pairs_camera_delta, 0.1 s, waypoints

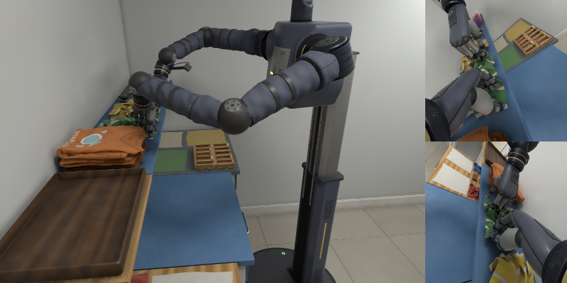R -223 -125 1166, -9 91 39, -35 34 -87, 0, tips 17 48 121, 23 57 126, 4 54 125, -13 51 122, -27 52 109. L -221 -37 1048, -3 91 41, 17 41 -90, 34, tips 15 -22 124, 21 -71 126, 4 -71 126, -12 -72 122, -28 -74 109. Base. Camera 1556, -2 -91 -41

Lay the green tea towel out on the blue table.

R: position x=+0 y=+1 z=+0 rotation rx=+0.1 ry=+0.2 rz=+0.1 thumb thumb_x=+3 thumb_y=+21 thumb_z=-12 index index_x=-3 index_y=-17 index_z=-8 middle middle_x=+1 middle_y=-7 middle_z=-4 ring ring_x=+0 ring_y=+1 ring_z=+0 little little_x=+0 little_y=+1 little_z=+0 | L: position x=+0 y=+6 z=+3 rotation rx=+0.2 ry=-0.1 rz=+0.2 grip=+1 thumb thumb_x=+0 thumb_y=+0 thumb_z=+1 index index_x=+0 index_y=-1 index_z=+0 middle middle_x=-1 middle_y=+1 middle_z=+0 ring ring_x=+0 ring_y=+1 ring_z=+0 little little_x=+0 little_y=+0 little_z=+0 | base forward=+0 left=+0 turn_left=+0.0
